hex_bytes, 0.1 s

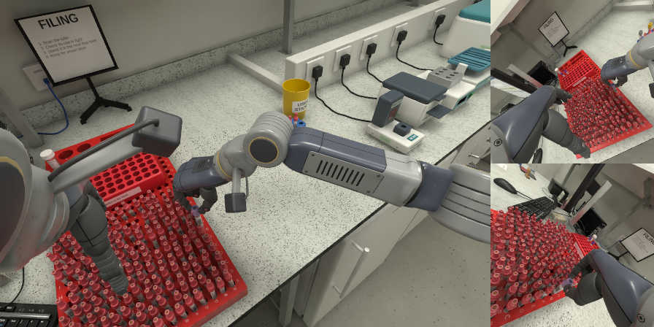R -131 434 320, -19 98 4, -97 -20 17, 5, tips 15 32 124, 16 58 125, 6 45 63, -10 42 56, -22 42 51. L -181 268 155, 0 100 0, 57 0 -82, 96, tips 15 12 123, 21 -106 124, 4 -106 125, -13 -107 122, -28 -104 102. Camera 555, -4 70 71, 100 6 0

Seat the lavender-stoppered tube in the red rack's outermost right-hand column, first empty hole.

8067FE801800800800FFF800800800800800800800800800800800800800800800800800800800800800000800800800800800800800800800800800800800800800
